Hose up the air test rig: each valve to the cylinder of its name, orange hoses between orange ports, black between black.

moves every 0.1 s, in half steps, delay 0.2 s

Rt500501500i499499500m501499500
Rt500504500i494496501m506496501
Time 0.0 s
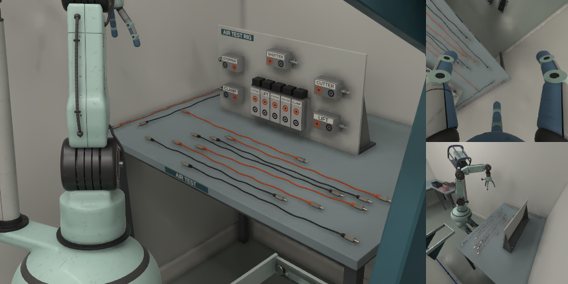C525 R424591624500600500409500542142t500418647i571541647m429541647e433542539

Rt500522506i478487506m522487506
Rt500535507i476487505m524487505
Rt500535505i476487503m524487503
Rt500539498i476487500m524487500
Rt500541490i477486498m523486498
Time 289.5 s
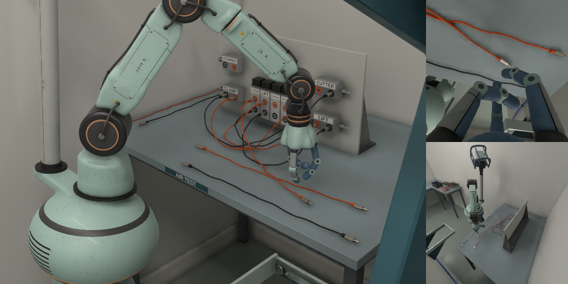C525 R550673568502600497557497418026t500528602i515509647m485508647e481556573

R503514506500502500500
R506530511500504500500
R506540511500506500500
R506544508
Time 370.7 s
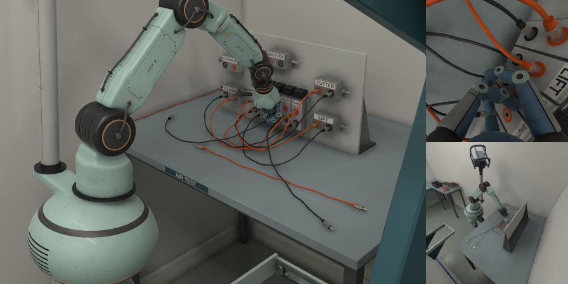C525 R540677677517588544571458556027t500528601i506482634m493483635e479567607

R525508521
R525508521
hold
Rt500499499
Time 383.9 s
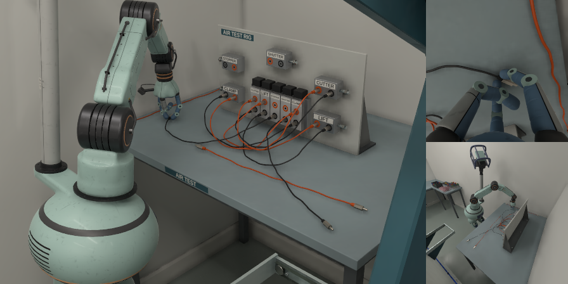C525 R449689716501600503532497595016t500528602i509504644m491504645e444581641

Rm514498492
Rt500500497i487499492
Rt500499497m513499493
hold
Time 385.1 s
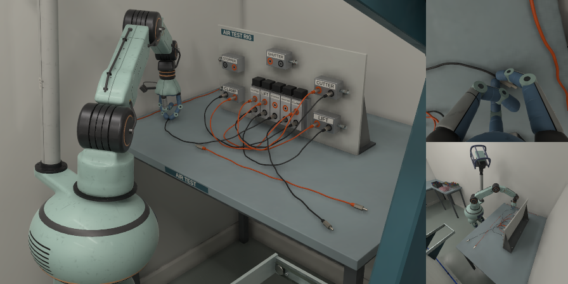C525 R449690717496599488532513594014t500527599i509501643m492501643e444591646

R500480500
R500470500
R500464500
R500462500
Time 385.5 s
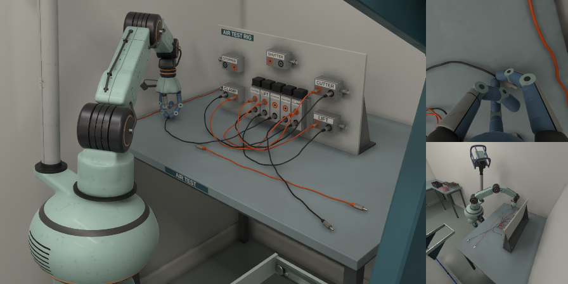C525 R449687717495599487532514594014t500527599i509502643m492501643e444589646

R500464500
R500476500
hold
hold
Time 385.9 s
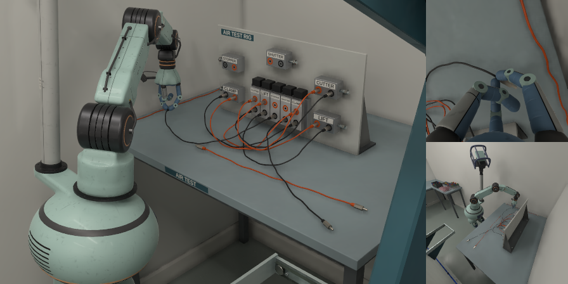C525 R449679717495599487532514594014t500527599i509502643m492501643e444586644

hold
R504476496501504499500
R511452491503508497500
R515434487504512498500
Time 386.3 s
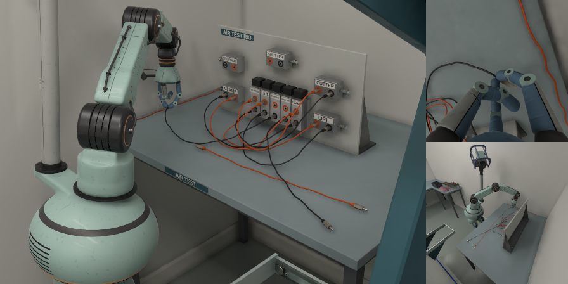C525 R449678716495599487532514594014t500527599i509502643m492501643e444585643

R521424484507516498500
R529414481508522497500
R536410479508524494500
R542412479508526494500
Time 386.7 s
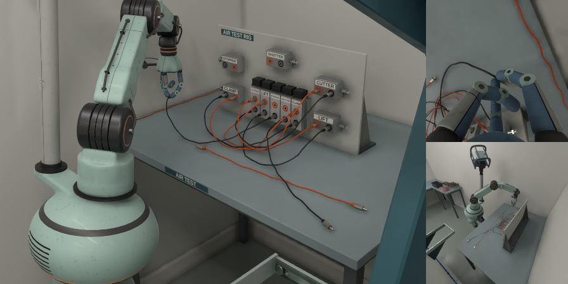C525 R453662714496600492542509590014t500527599i509502643m492501643e446574635

R549416480508526494500
R562426482508526494500
R570438484508524494500
R578460494507522493500
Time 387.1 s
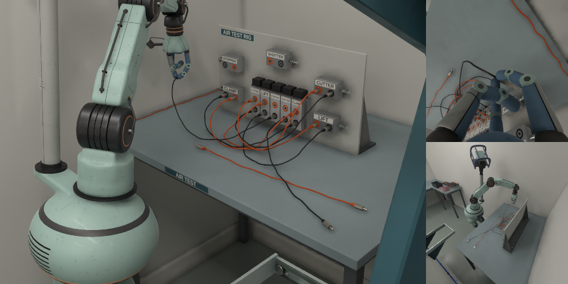C525 R464643710500600500560500580014t500527599i509502643m492501643e448564625

R582482504504518493500
R574508515501512496500
R557524521501506499500
R546528522
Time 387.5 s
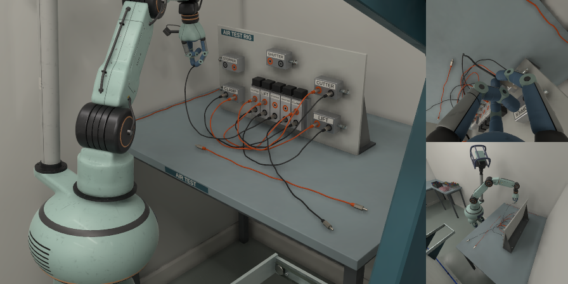C525 R481636709504600504571494570014t500527599i509502643m492501643e453566625

R533526520
R520520517501500499500
R512516511
R506508506
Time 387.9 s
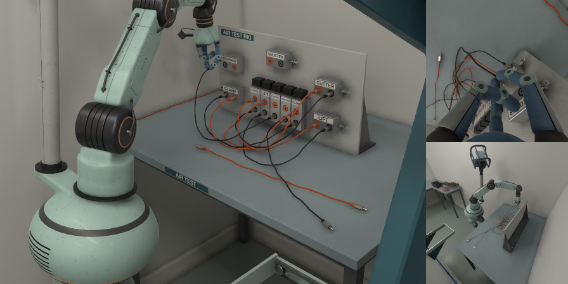C525 R490642714504600504572494569014t500527599i509502643m492501643e458573630

hold
hold
hold
R506496503497500503500
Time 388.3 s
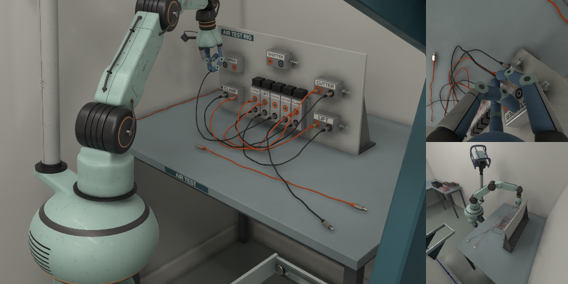C525 R491644715505600505572493569014t500527599i509502643m492501643e458574631

R511494503494498506500
R514494503493498507500t500501501
R513494501494498506500
R510498501t500501502
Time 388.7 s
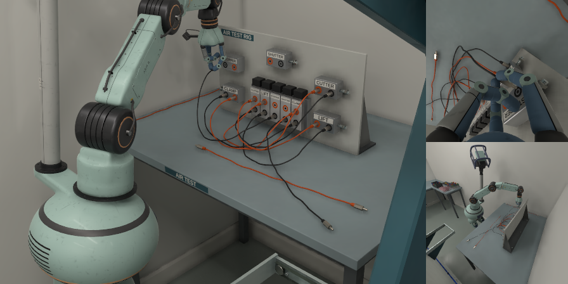C525 R493642715501600501572498570014t500527599i509502643m492501643e460579634

R509504503499498501500
R509506503
R507506501
R507506501
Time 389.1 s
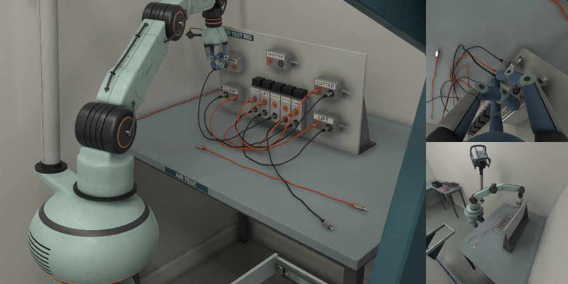C525 R495643716500600500571500571014t500528601i509502643m492501643e462583636

R507506501
R507506501
R507502504
R506498506503500497500
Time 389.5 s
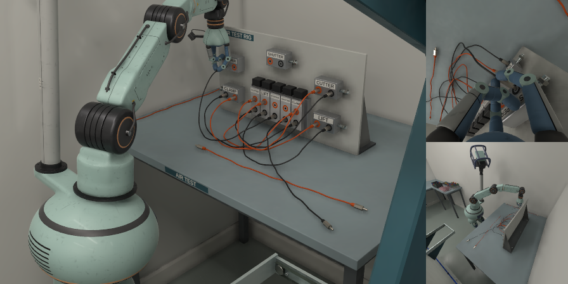C525 R496644716499600500571500571014t500528601i509501643m492501643e463584636

R504496504506500494500
R503492503510500490500
R503492503512500487500
R502490504515500484500
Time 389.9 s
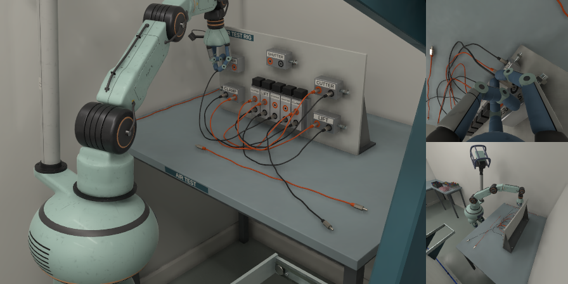C525 R497644717503600504571495571015t500528601i509499642m492499642e461581635

R500490503515500484500
R500490503515500484500
R501492501515500484500
hold
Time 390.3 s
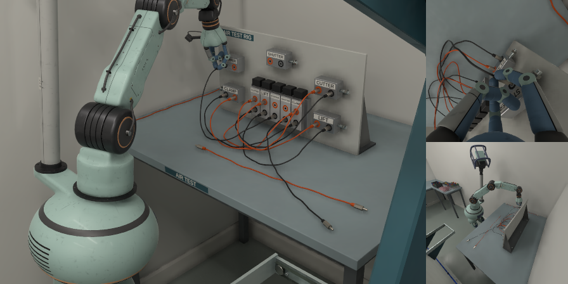C525 R497642717514598514569480569015t500528601i509498642m492498642e457571628

hold
R504498504501500499500
hold
R503498503
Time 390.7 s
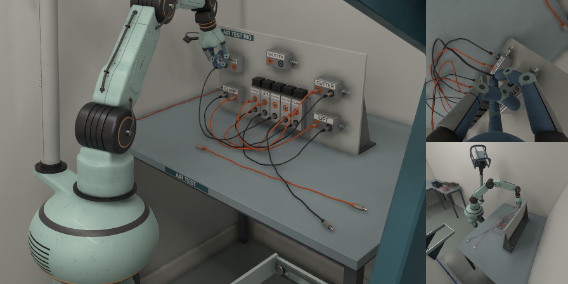C525 R497642717518597518568475568015t500528601i509498642m491498642e456568625

R503500503503500497500
R504500504512502487500
R504498504521502478500
R503496506521500481500
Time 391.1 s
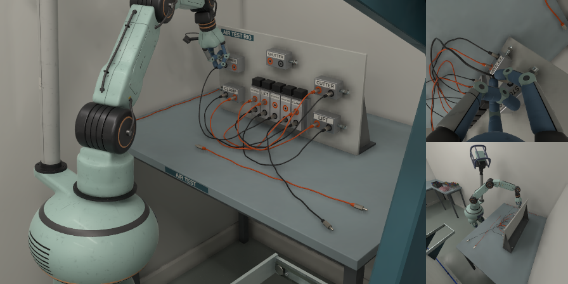C525 R498642717522595521568469567015t500528601i510498642m491497642e455566624

R506496508514498488500
R510498510507498493500
R510498510506500494500
R509496508
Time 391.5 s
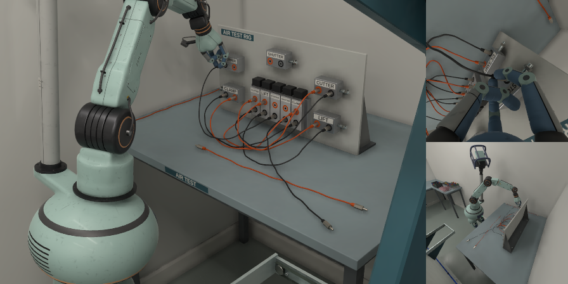C525 R498641718531590531564457564017t500528601i510496641m491495641e453561620

hold
R507500507
Rt500500501i488505496m511505497
hold
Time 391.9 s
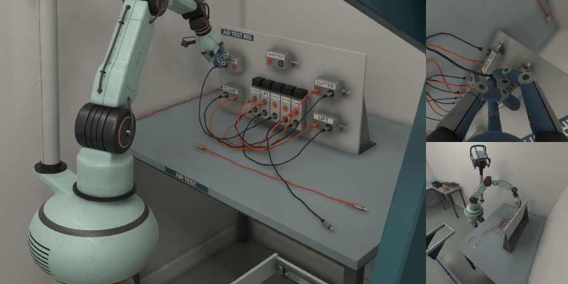C525 R498641718532589532563455563018t500528601i510495640m491494641e453561620

R506500506
R501502501499500501500t500500498
R496504496497500503500
R491504492496500504500
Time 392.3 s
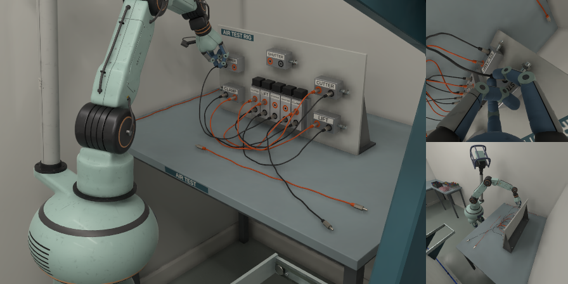C525 R498641718532590531564456563017t500528602i510495641m491495641e453561620

R490502490496500504500
R493502493
hold
hold
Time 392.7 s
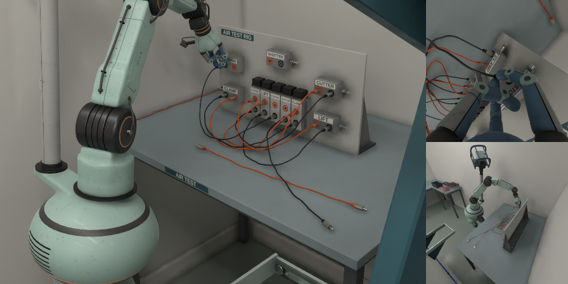C525 R497642717529591529565459564015t500528600i510502643m491501644e453561619

hold
Rt500500502i505503499m494504499
Ri507504499m493504499
Rt500500499i507504499
Rt500499498i508505501m492505501
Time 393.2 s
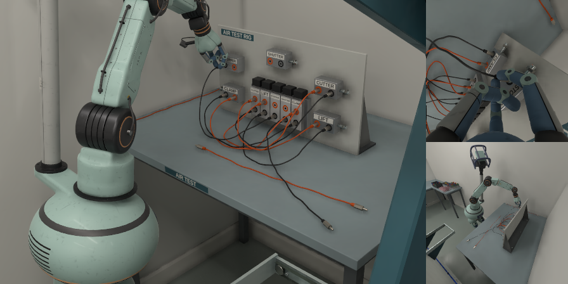C525 R497642717529591529565459564017t500528601i511503642m490503643e453561619

Ri502503503m497503503
Ri499501503m500502503
Ri496500503m502501503
Rt500501501i498500502
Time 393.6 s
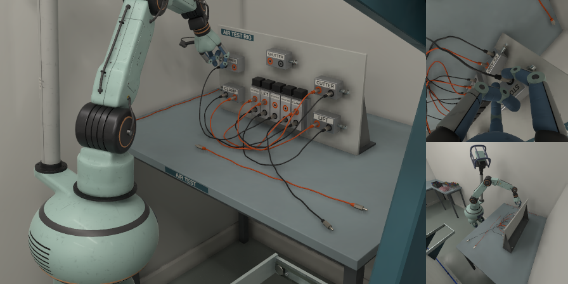C525 R496642717529591529565459564028t500527600i518508644m482508644e453561619

hold
Rt500501502m501500500
Rt500500502i499500500
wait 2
R496504496501500499500
R491508492503502497500
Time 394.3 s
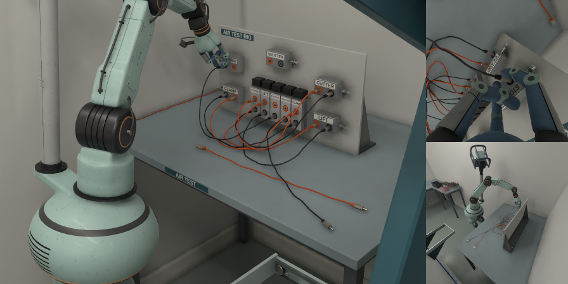C525 R496642717529591529565459564026t500528602i515508646m485508646e453561619

R488508489503502497500
R490506490503500497500
R494504494
hold
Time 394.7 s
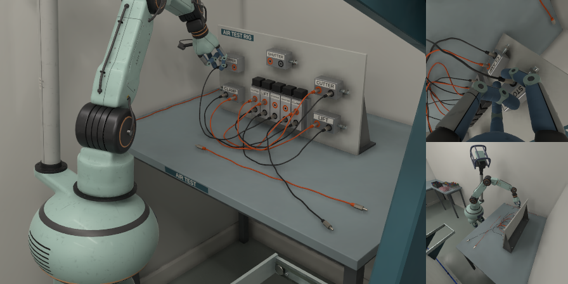C525 R495643715531590530565457563026t500528603i515508646m485508646e451559617

hold
hold
Ri493496500m507496500
Ri487493493m513493493
Ri486492492m514492492
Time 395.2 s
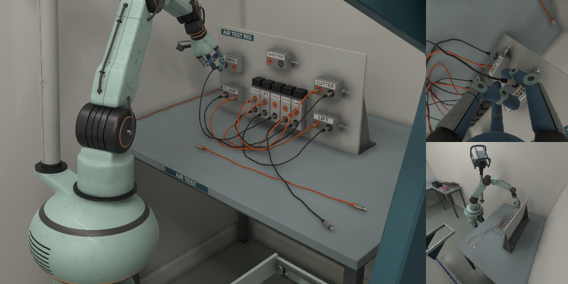C525 R494644714531590531564456563026t500528602i515508646m485508646e451559617

Ri487493492m514493492
hold
Ri489495494m511495494
Rt500500497
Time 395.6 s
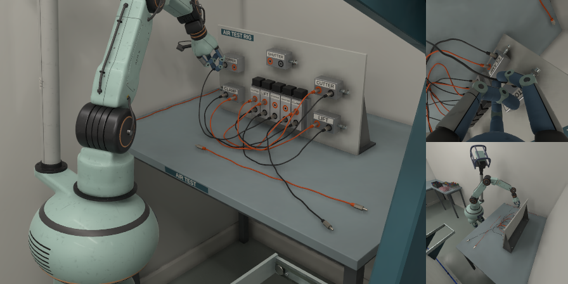C525 R494644715531590531564456563014t500528603i507503643m492503643e451559617

hold
hold
hold
Rm511496493
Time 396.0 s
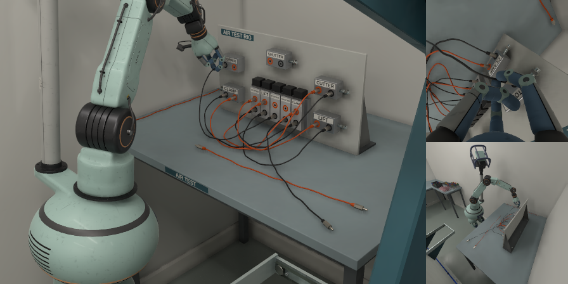C525 R494644715531590531564456563013t500528600i508502643m492502644e451559617

Rt500500501
hold
R503496500t500500502
R507494504t500500502
R509494508i487496493m515495491
R513496512t500500498i484498490m517499490
R514500514m517501491
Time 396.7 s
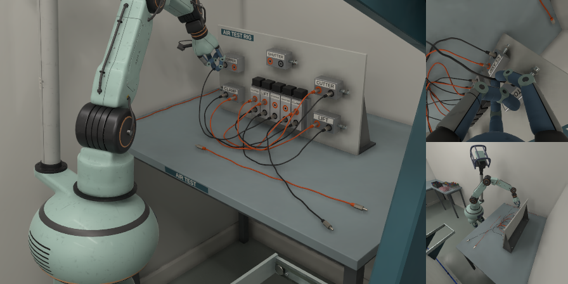C525 R495643715531590530564456563013t500528602i507499642m492499643e452559618

R516500515i485502493m516504493
R517500517i486504494m515506494
R522502518i486505495m514507495
R525502521t500500501i484505494m517507494
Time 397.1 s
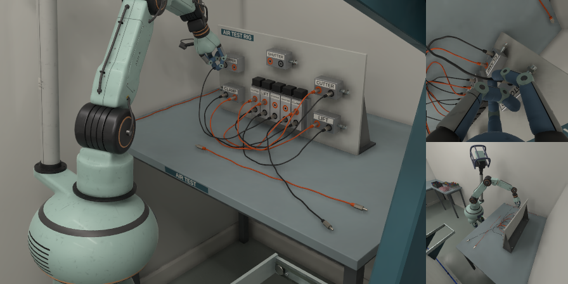C525 R497642717531590530564457563016t500528600i507493640m493493640e453561620

R525502523
R519500518
hold
Rt500500502
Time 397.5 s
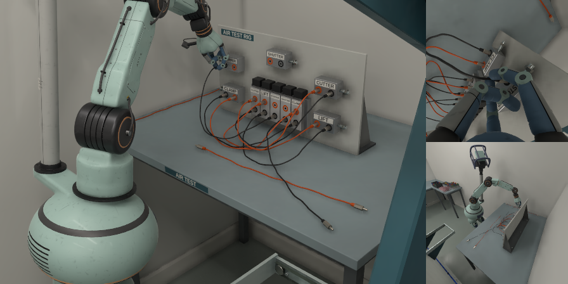C525 R499643719531590530564457563022t500528600i507488637m493488638e454563621

Rt500500499
R514500511
R506500503
R494502494
R490502490
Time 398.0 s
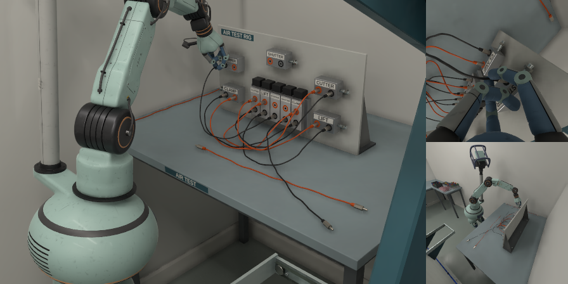C525 R499642719531590530564457563021t500528600i507488638m493488638e453562621

R490500490
R491500492t500500501i483503492
R491498492t500500502m518502490
R494498494t500500503i484498491m517501491
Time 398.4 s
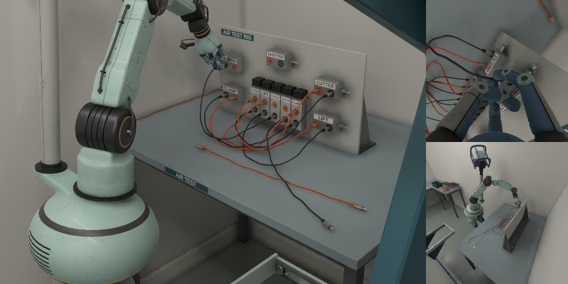C525 R497643716531590531564456563013t500528600i508498642m493498642e452560618

Rt500500501
R497498497500502500500t500500498
hold
hold
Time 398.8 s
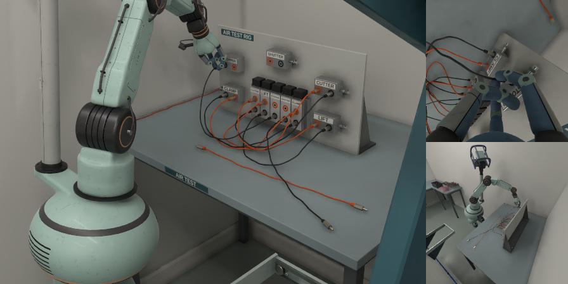C525 R496643716532590530564456563013t500528602i508501643m493501643e452559618

Ri503506503m496506503
Ri507508503m492507503
R499498499t500500501i510510504m490509504
Ri510509504m491507503
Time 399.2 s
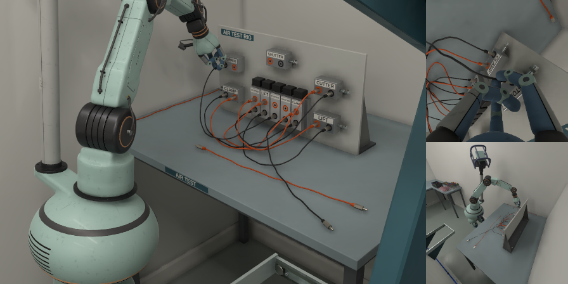C525 R496643715532590530565456562017t500528600i510504645m490504645e452559618

Rt500500502i504503501m497502501
Rt500500502i499499500
Rm502498500
hold
hold
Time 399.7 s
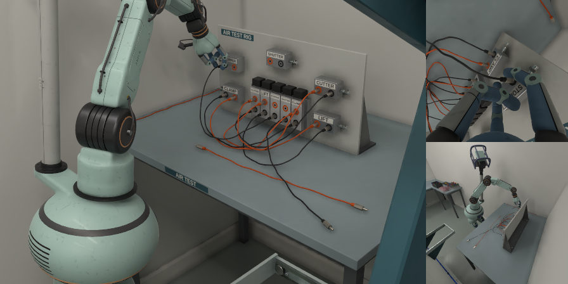C525 R496643715532590530565456562029t500528602i517510647m484510647e452559618

R494488494m501500499
R487476488
R480470475i500499500
R474470464500498500500
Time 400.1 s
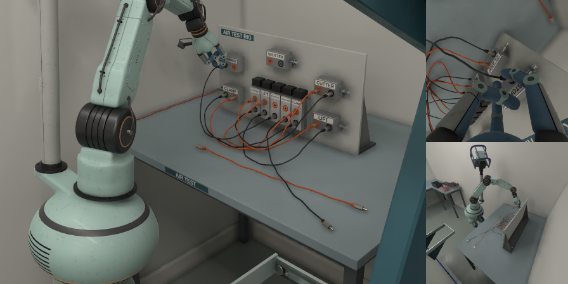C525 R494640714532590530565456562026t500528602i515509647m485509647e451558616

R471476450497486503500
R469480440494476506500
R475488437492470506500
R482496441492468506500
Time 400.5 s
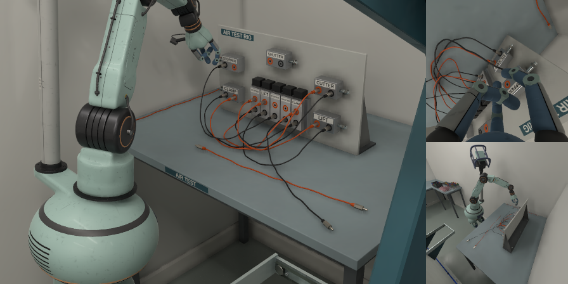C525 R488634704527591532559458569026t500528602i515509647m486509646e447550605

R487502444492466506500
R490504446492466506500
R492504451490466504500
R495506451490464504500
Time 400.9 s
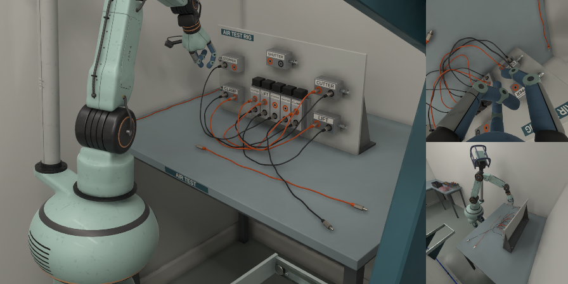C525 R484634691516593532541464584026t500528602i515509647m486509646e446546595

R498510453490466504500
R500512453490466502500
R500516456489466500500
R500516459490466502500
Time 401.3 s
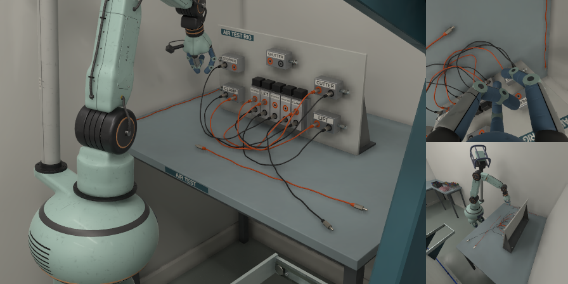C525 R483636680505596529518471594026t500528602i515509647m485509646e446544589

R502518460490466502500
R503518459490466499500
R502522460490466499500
R503524462490466499500
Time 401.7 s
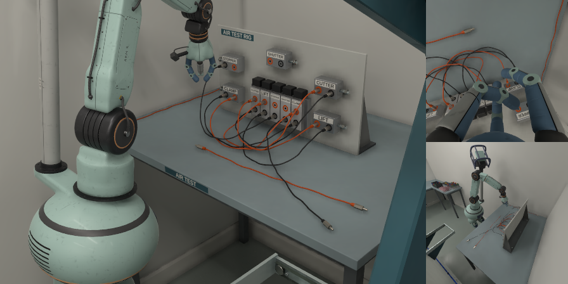C525 R483640671498598522492478597026t500528602i515509647m485509646e446544588

R505528463490466499500
R505532466490466496500
R506536467490466496500
R505540469490466496500
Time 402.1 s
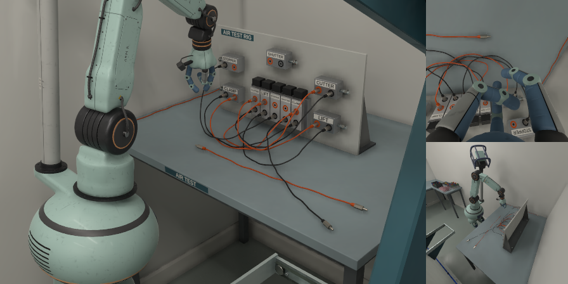C525 R484647662495599514467485593026t500528602i515509647m485509646e447544588

R505544472491466495500
R505550474491466495500
R504558479493468496500
R504560482493472496500
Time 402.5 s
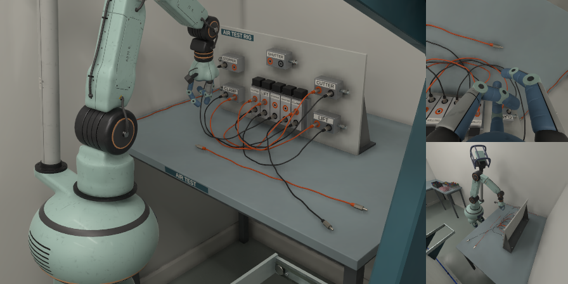C525 R485657656496600507443492582026t500528602i515509647m485509646e450545591

R504556487496480496500
R501550493
R501542496499498499500
R500530497
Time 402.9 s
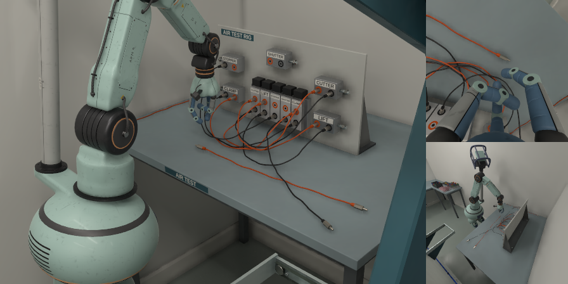C525 R486669653497600503431496572026t500528602i515509647m485509646e453548596

R500516500
hold
hold
hold
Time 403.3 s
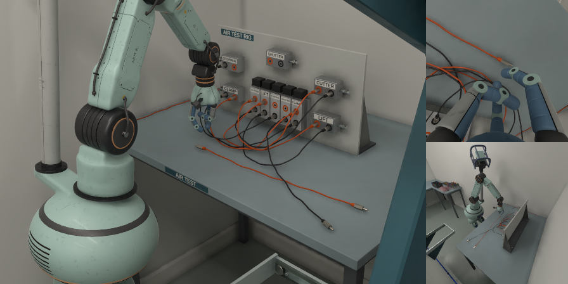C525 R486673652497600502431497572026t500528602i515509647m485509646e455550599

R497514494500496500500
R494530492500494500500
R494540492501492499500
R494544492501492499500
R496542493500494500500
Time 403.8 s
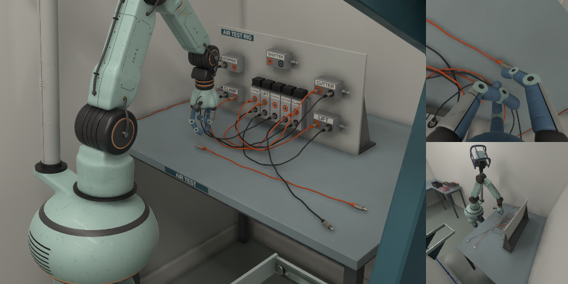C525 R485678651497600502428497570026t500528602i515509647m485509646e456551601

R498538496
R500530497
R500522500
R500516500
